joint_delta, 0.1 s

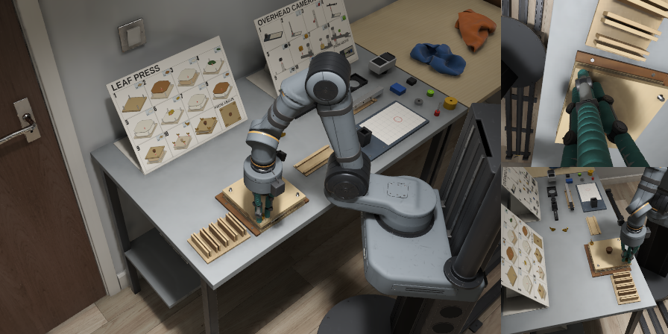R joints 9 -2 9 145 -9 30 -118, 427 -53 858, 0 -1 -100, 97 24 0, 17. Torso joints 691. Base. Camera 376 953 2057, 6 -70 -71, -100 -9 1

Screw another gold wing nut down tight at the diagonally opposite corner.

R456572498500500499737492 B500500500
